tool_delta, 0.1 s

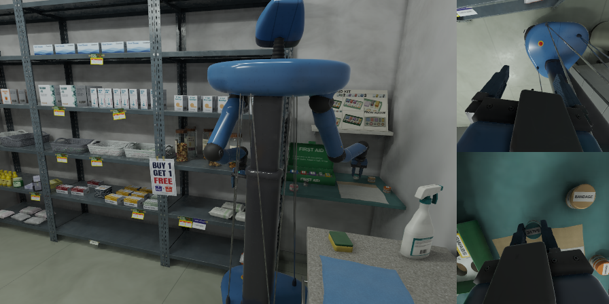R 893 538 1679, 10 95 29, 95 0 -31, 33. L 87 577 1497, 0 100 0, 84 0 -55, 94. Base. Camera 594, 0 23 97, 100 -2 0

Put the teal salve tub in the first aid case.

R490483475500500500497 L500500500 B500500500
